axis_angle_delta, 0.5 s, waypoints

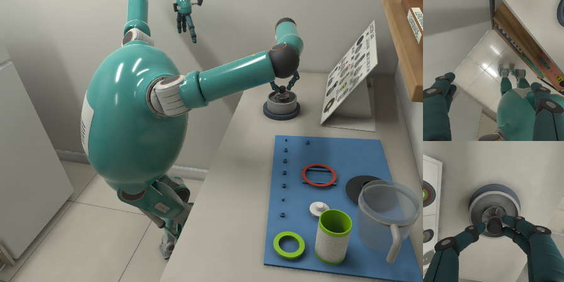R 536 -112 110, 0 1 -100, -92 39 0, 27, tips 0 -22 145, 12 22 146, -12 22 146. L 287 236 278, 0 0 -100, 0 -100 0, 126, tips 0 75 145, 12 -74 147, -12 -74 147. Base. Camera -142 -1112 767, 27 75 -60, 91 -40 -9

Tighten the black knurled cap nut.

right position: 0.0 0.2 0.1; rotation: -0.03 0.00 1.00 44.1; gripper: 3.2; thumb: 0.0 -0.3 0.0; index: 0.0 0.1 0.0; middle: 0.0 0.2 0.0
left position: 0.0 0.0 0.0
base: 0.0 0.0 0.0
